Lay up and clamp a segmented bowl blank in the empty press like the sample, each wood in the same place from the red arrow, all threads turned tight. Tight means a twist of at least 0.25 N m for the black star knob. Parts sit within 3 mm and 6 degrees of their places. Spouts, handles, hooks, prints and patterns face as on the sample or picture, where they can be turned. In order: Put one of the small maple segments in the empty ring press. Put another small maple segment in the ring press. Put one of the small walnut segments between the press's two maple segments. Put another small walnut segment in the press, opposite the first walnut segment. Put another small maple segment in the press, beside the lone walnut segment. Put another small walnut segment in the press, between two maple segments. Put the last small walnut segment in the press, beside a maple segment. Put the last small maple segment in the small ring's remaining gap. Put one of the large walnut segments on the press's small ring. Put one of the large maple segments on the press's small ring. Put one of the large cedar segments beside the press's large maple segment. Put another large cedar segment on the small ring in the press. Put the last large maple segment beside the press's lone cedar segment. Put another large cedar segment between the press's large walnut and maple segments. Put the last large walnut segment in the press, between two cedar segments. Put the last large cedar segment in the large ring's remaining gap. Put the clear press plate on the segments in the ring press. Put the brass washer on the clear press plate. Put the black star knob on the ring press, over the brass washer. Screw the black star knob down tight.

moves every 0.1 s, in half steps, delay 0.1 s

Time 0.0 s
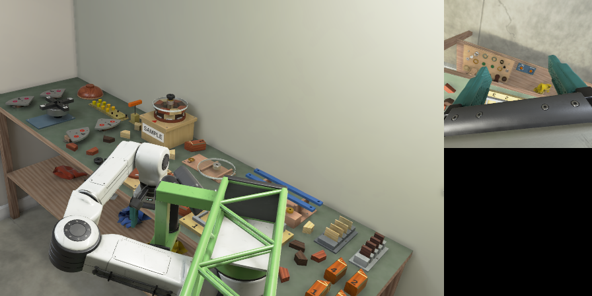C528 R466714517500600500402500519094e434668442

hold
R500496500
R500488500e500488500
R500476500e500476500
R501466498e500466500
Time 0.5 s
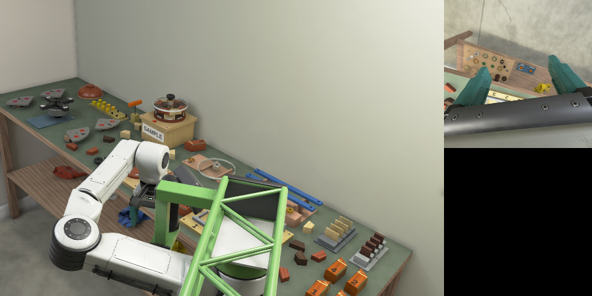C528 R466712517500600500402500519094e435667442

R501458498e500460500
R500448500e500454500
R500446500e502452501
R500456500e500456500
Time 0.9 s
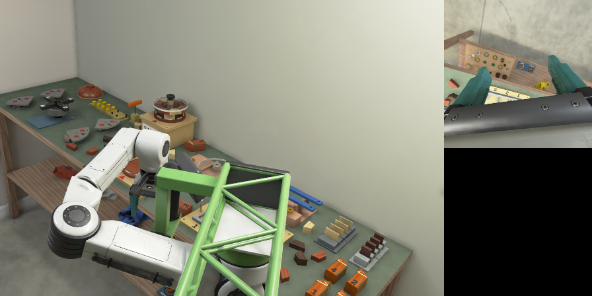C528 R466703517500600500402500519094e435658442

R500458500e500458500
R500456500e500458500
R500458500e500458500
R500458500e500458500
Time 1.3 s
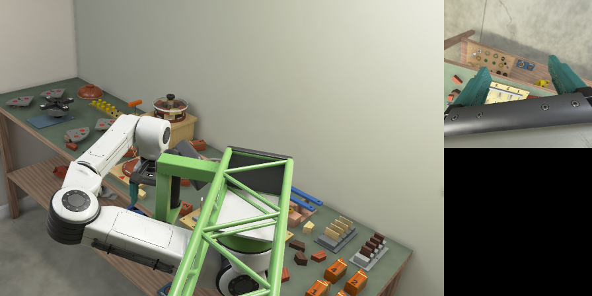C528 R466693517500600500402500519094e435649442

R500460500e500460500
R500462500e500462500
R500460500e500462500
R500460500e500462500
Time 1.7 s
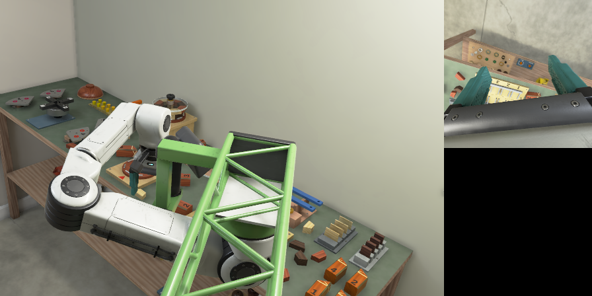C528 R466685517500600500402500519094e435640442

R503464499e500462500
R501464498e500462500
R500460500e500460500
R500458500e500460500
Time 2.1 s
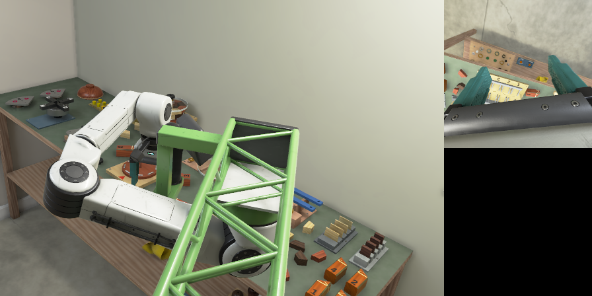C528 R466677517500600500402500519094e435632442

R500460500e500462500
R500462500e500464500
R500466500e500466500
R500470500e498468499
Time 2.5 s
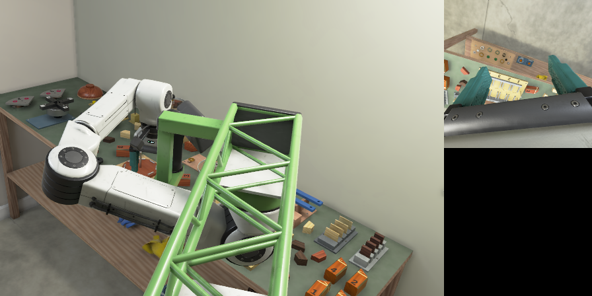C528 R466668517500600500402500519094e435624442

R500480500e498472499
hold
R501498498
hold
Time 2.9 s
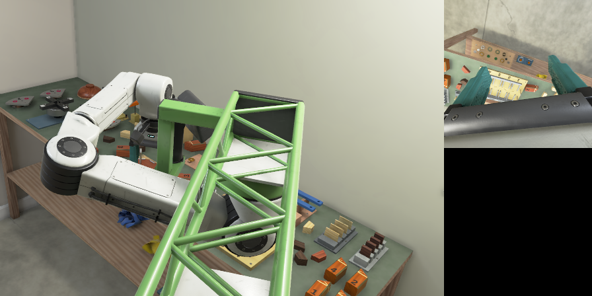C528 R466665517500600500402500519094e435618442

hold
hold
E502500
E517500
E544501
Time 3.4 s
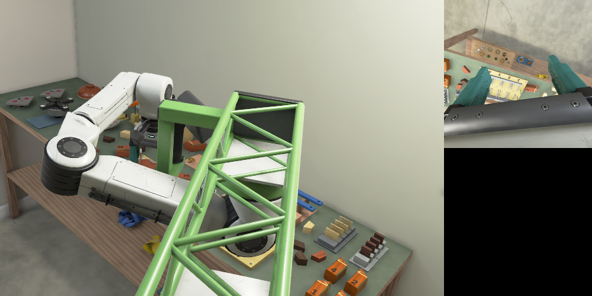C528 R466665517500600500402500519094e435618442

E578502
E608504
E629504
E636504
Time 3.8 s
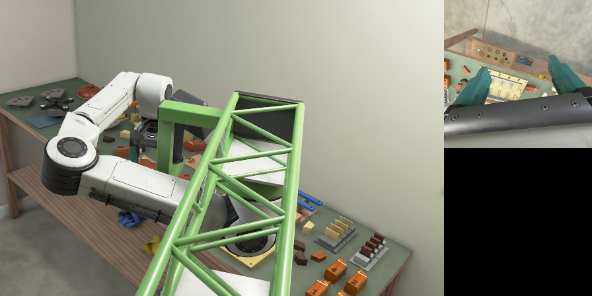C528 R466665517500600500402500519094e435618442

E631504
E612503
E581503
E546501
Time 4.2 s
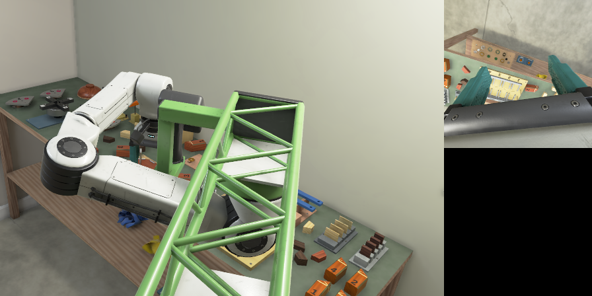C528 R466665517500600500402500519094e435618442

hold
hold
hold
hold
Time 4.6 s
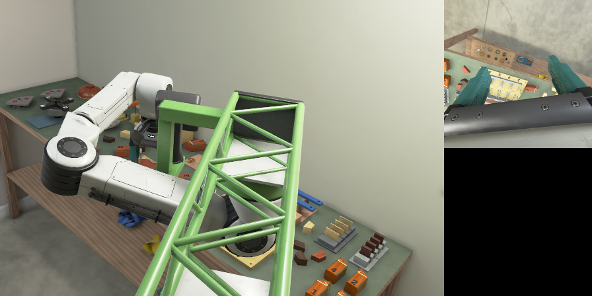C528 R466665517500600500402500519094e435618442

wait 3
B502503499
B505507497
B508512494
B511516492
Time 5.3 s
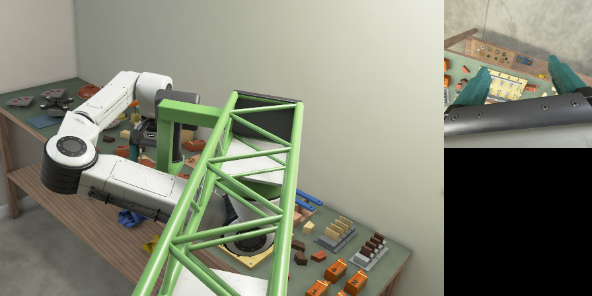C528 R466665519500600500402500519094e434618443

B514520491
B517524489
B519528487
B522532485
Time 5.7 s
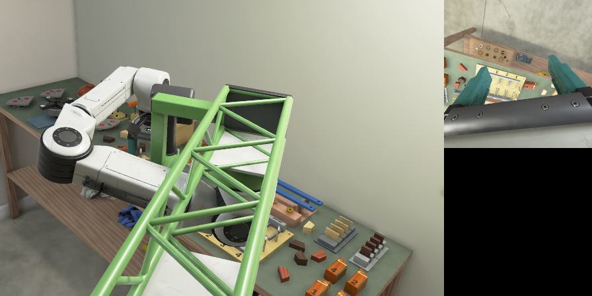C528 R463665527500600500403500522094e429618453

B525536483
B527539482
B529542481
B532545479
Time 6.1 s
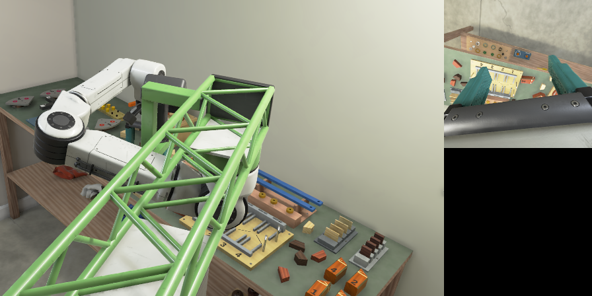C528 R458665544500600500404500527094e420618471

B534548477
B535550477
B537552476
B538554475
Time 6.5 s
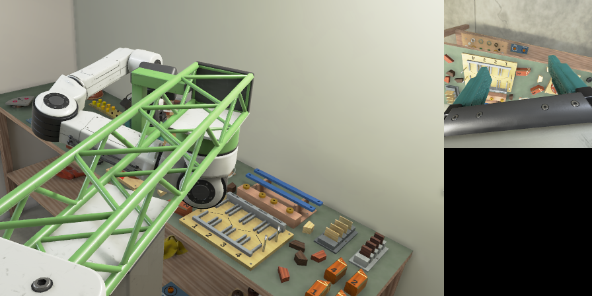C528 R454665563500600500406500533094e410618496

B539555474
B540557473
B541558473
B542558473
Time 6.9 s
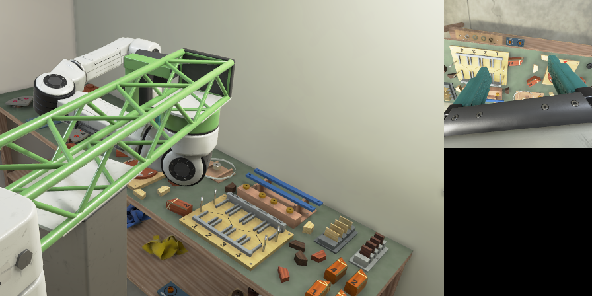C528 R449665592500600500409500541094e401618526

B542558472
B541558472
B541558473
B541558473
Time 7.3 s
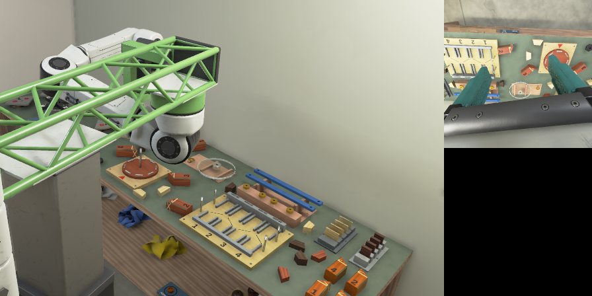C528 R448665616500600500412500548094e394618559

B540557473
B539555474
B538553475
B536551476
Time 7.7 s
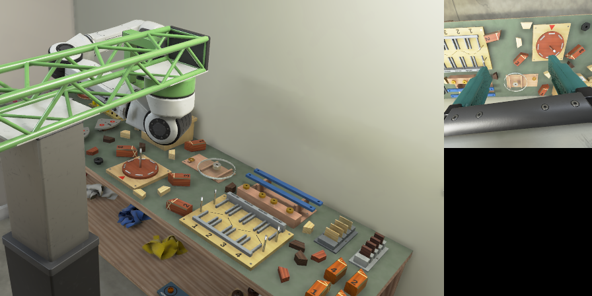C528 R448665647500600500417500556094e389618590

B534549477
B533547479
B531544480
B529541481
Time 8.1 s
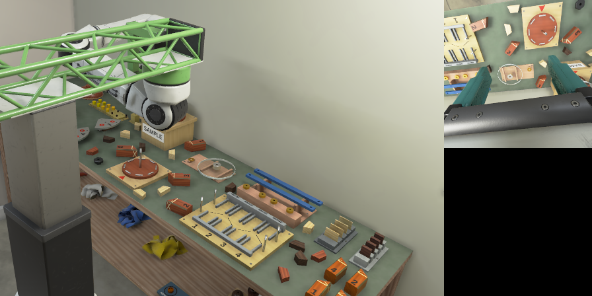C528 R451665671500600500422500562094e388618618

B526538482
B524534484
B521530486
B518527487
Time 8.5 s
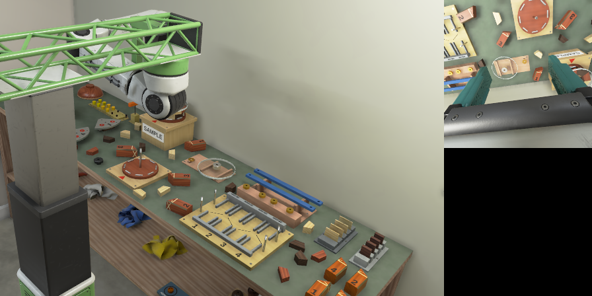C528 R454665689500600500425500566094e388618640

B516523489
B513519492
B510514494
B507510495
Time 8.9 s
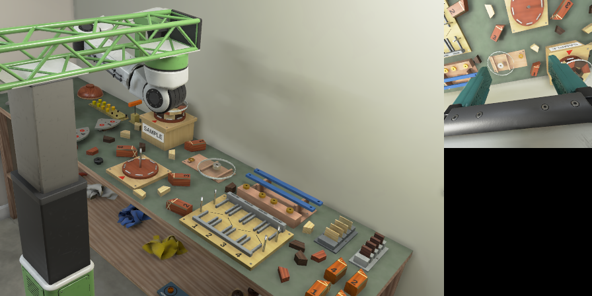C528 R456665700500600500428500569094e389618653

B504506497
hold
hold
R501516504500496500460
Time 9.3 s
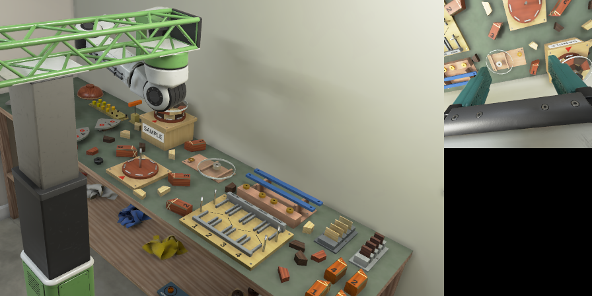C528 R457665703500600500428500570094e389618657

R503538513502490499460
R506566524503482498460
R508586529503478498500e502544519
R507598535503474498500e502548519
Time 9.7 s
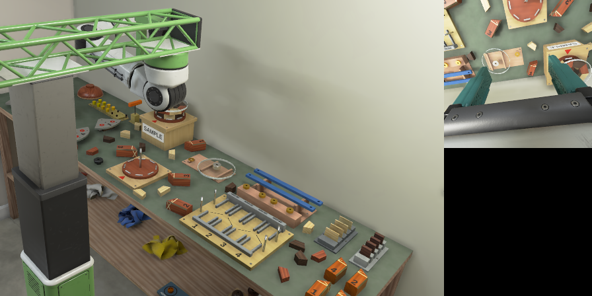C528 R457673705501600501423500564094e389623659

R508600537505472496460e506552521
R508602537506472498464e506558521
R507604538504474499500e509556521
R507604535504474499500
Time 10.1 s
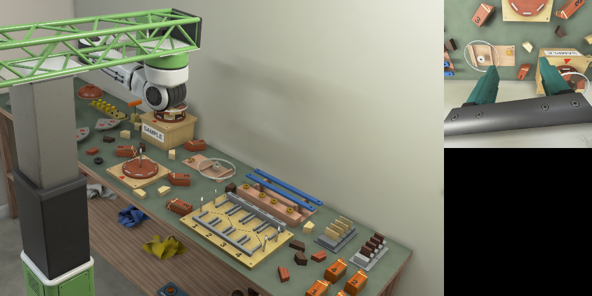C528 R459694713502600504412500548062e390634663

R505602536506472498500
R507602538506472498500e516560518
R507602538504472499500e519558518
R507602535504472499500e525562519
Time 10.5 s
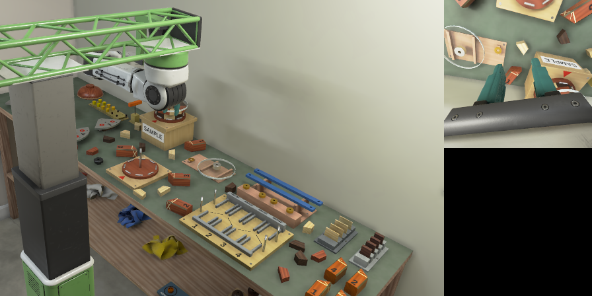C528 R460717721502600507404500529044e394647668

R507602535506472498500e524560514
R507602535507474499500
R506600534506474501500
R504592528506476501500
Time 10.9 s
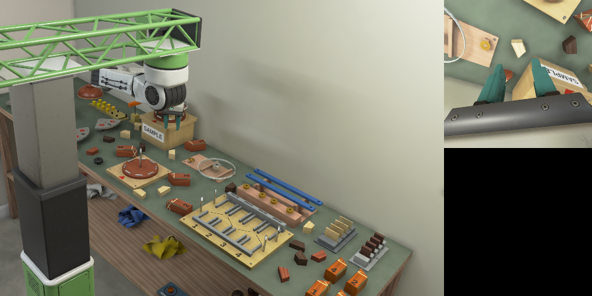C528 R462739729501599511400500509044e399660672

R503580523504478499500
R502560516503484500500e522534506
R501542507503490500500e515518506
R500520503503494500500e507508502
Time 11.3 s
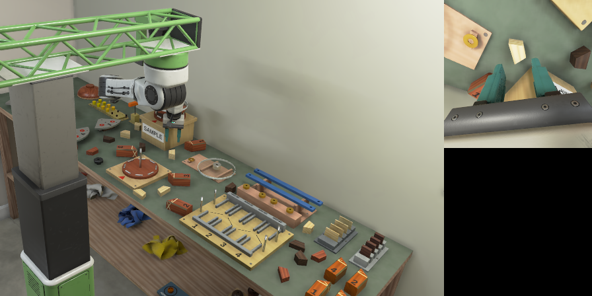C528 R463756734499599513400500493044e405671673

R500506500
hold
hold
hold
hold
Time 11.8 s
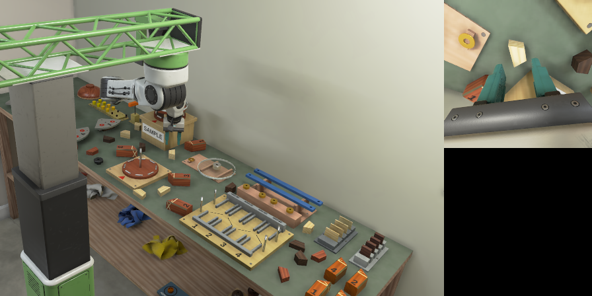C528 R463759734499599514400500491044e406672674

hold
R498498501
hold
R500498500
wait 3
R498518501
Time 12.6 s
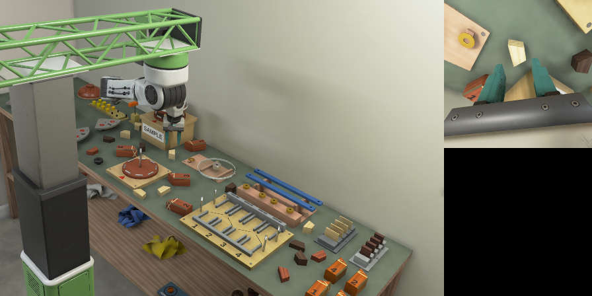C528 R463759734499599514400500491044e406672674

R498538504
R499556506
R499562506
R499552506500498500500
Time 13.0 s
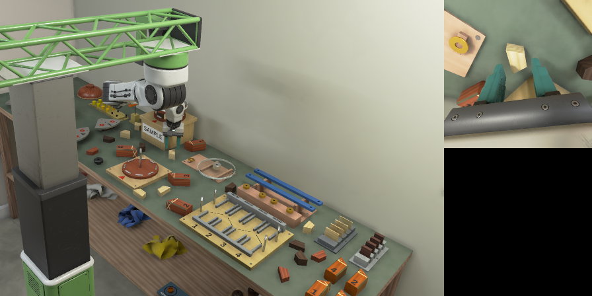C528 R462768735498599514400500491044e408677673

R501536504
R500518503500500500500
hold
hold
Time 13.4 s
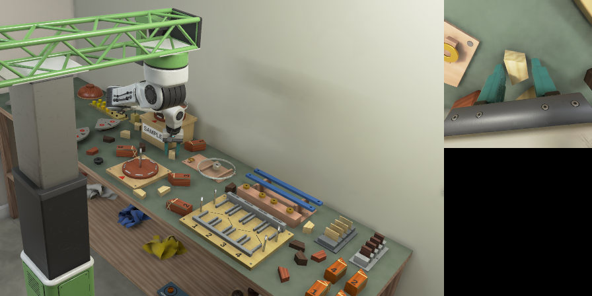C528 R462775736498599514401500490044e412682673

R502500499500500500476
R500500500
hold
hold
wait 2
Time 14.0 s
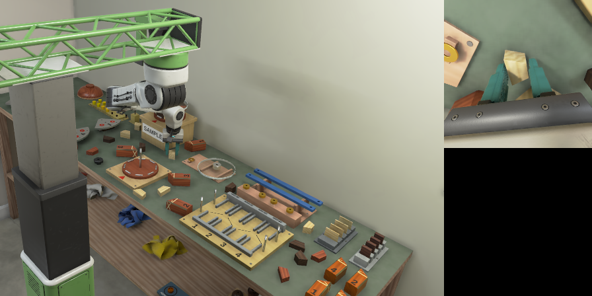C528 R462775736498599514401500490032e412682673

hold
hold
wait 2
R500484497e492484503
R501462494
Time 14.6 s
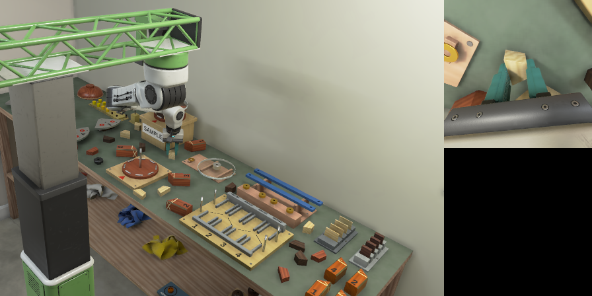C528 R462775736498599514401500490029e412682673

R497434490
R492418481500502500500
R481416459e447450478
R470430435e438452462
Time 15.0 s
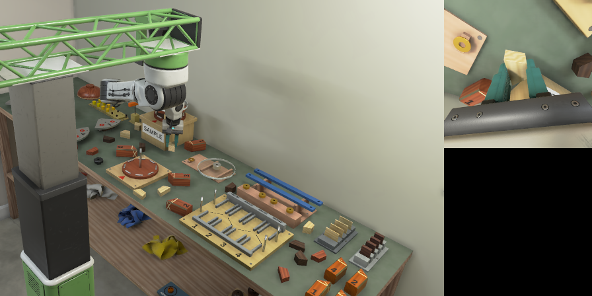C528 R461760733498599514400500491029e406675673

R462452415499502498500e433462446
R459474405
R458492401498502501500
R458502403498502501500
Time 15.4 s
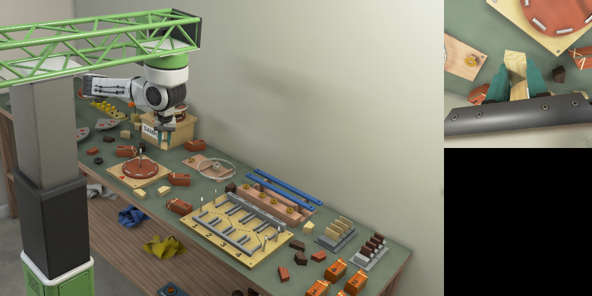C528 R453751715499599515400500492029e392667662

R463512413
R468518426499502498500e467498442
R478522449
R487522470
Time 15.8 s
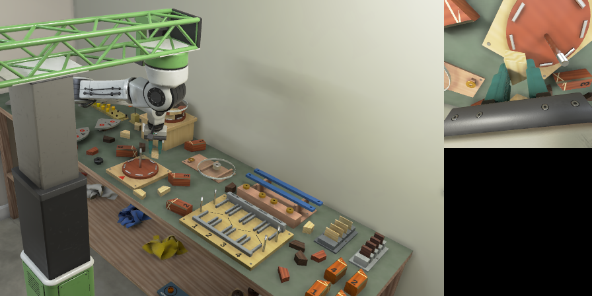C528 R446754697499599514400500493029e383666647

R495516486
hold
hold
hold
R498512501
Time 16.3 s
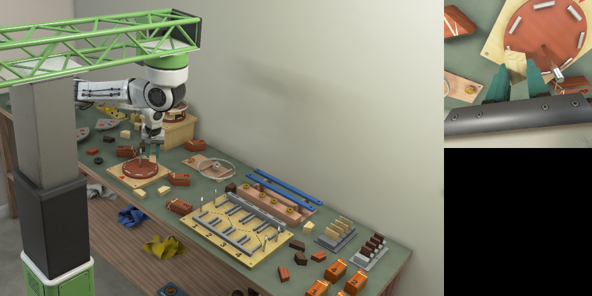C528 R445757695500599514400500493029e382667644

R498526501
R498538501
R496540501
R498534501501500502500
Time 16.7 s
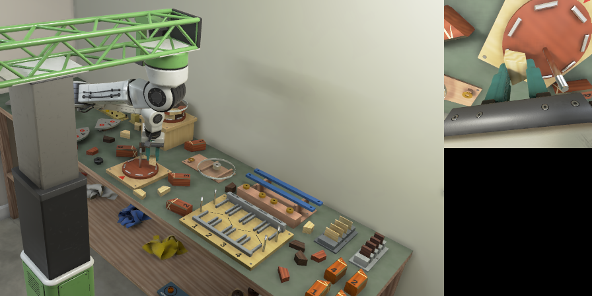C528 R444762695500599514400500493029e382670644

R500524500501500502515
R500512500
R500504500
hold
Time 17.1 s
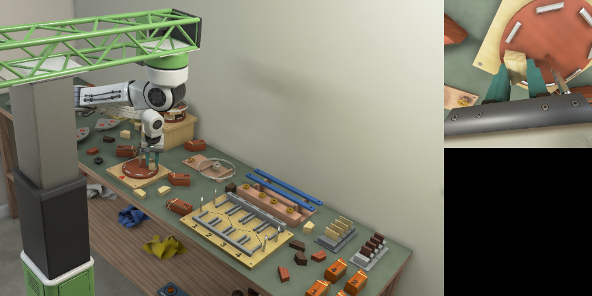C528 R444767695499599514400500494029e384673644

hold
hold
hold
hold
R500482497500500500493
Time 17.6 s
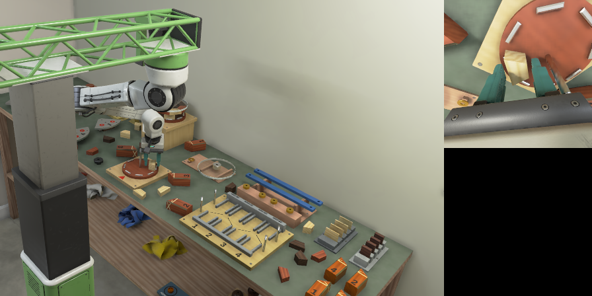C528 R444767695499599514400500494044e384674644

R504464492
R527452482500504500500
R556450471500508500500e508482527
R581462460498510501500e519498541
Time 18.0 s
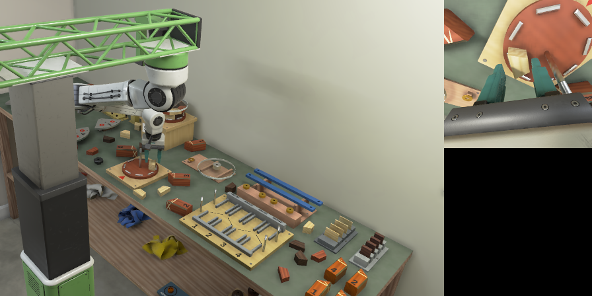C528 R446761693499599514400500495044e383671644

R593480453498512501500e532520548
R600494450500512500500e544538550
R600498450500512500500e550542552
R599500448499512498500e560542555
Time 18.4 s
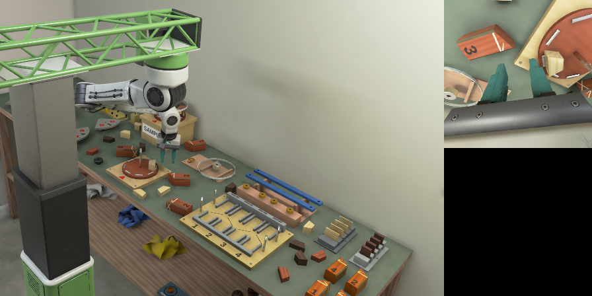C528 R465756684500599514400499503037e389674653

R599500448499512498500e570548554
R600500450500510500500
R600498450500510500500
R600498450500512500500
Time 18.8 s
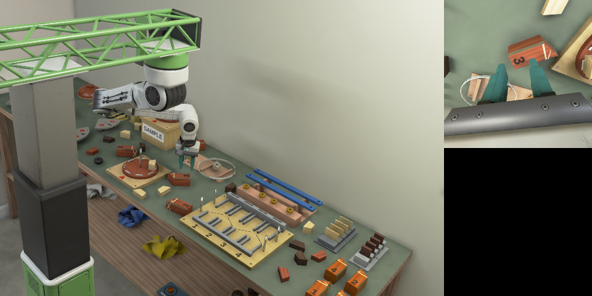C528 R486756674501599514401500511037e404684665

R599500451500512500500
R599500451500512500500
R599500448500512500500e612542527
R599500448500512500500e614538520
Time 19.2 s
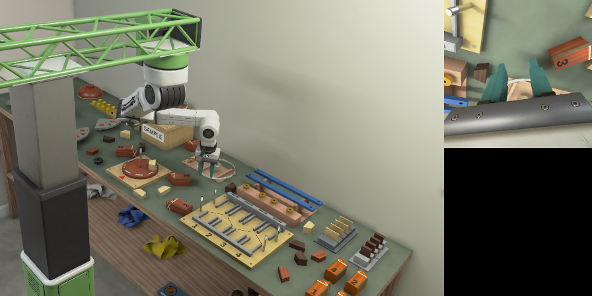C528 R507756663502599514402500520037e425696673

R599500451500510500500e615536512
R599500451500510500500e615534505
R600500450502512499500e614528497
R600500450500512497500e612522491
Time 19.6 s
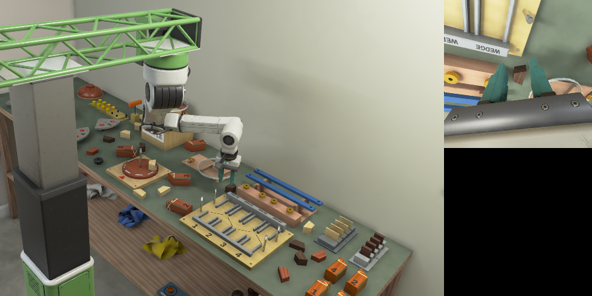C528 R529756652503599513404499527037e450703676

R599500448499512498500e611514487
R598500450500512500500
R599498451502512499500
R600498450500512497500
